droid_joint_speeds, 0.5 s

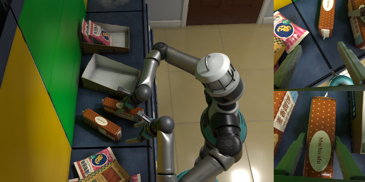R joints 92 40 -88 116 -122 97 96, 473 -140 1255, 53 -22 -82, -38 -92 0, 57. L joints 77 41 -50 132 -112 100 54, 404 60 1353, 58 -27 -77, -42 -91 0, 75. Torso joints 483. Camera 358 757 2643, 2 -58 -81, -100 2 -3

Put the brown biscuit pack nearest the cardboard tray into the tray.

[-0.04, 0.00, -0.03, -0.02, -0.06, -0.04, 0.00, 0.39, 0.00, 0.00, 0.00, 0.00, 0.00, 0.00, 0.00, 0.06, 0.000]
